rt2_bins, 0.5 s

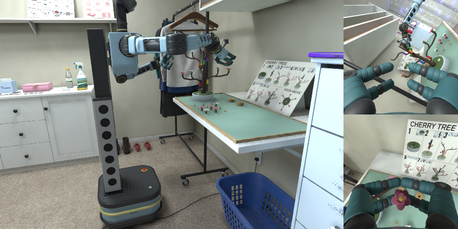R 667 -220 1076, 75 23 -62, 27 -96 -3, 0, tips 19 -6 108, 19 7 107, -19 12 109, -19 -11 109. L 423 198 1098, 42 -89 17, -32 -32 -89, 24, tips 18 20 109, 19 -20 109, -19 -20 109, -19 20 109. Base. Camera -69 -1425 1168, 27 92 -29, 96 -29 -3

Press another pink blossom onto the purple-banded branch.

0 148 189 192 128 127 115 255 128 126 130 128 131 130 128 131 131 128 125 131 128 128 128 128 128 128 200 128 128 128 128 128 128 128 128 128 128 128 128 128 128 128
